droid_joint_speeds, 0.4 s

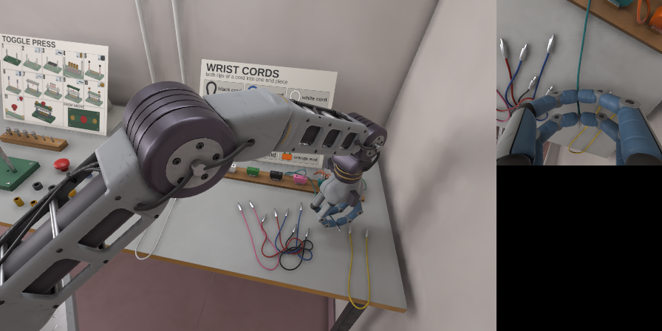R joints -2 51 64 -3 66 18, 1019 10 44, -2 -5 -100, 97 -26 -1, 0, tips 18 -7 131, 18 5 131, -18 9 130, -18 -10 130. Torso joints 300. Camera 601 -259 622, 38 63 -67, 87 -49 3

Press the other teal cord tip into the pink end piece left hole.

[0.00, -0.06, -0.07, 0.00, 0.13, -0.01, 1.00, 0.000, 0.003, -0.005, 0.000, -0.007, -0.007, 0.000, -0.008, -0.008, 0.000, 0.008, -0.008, 0.000]
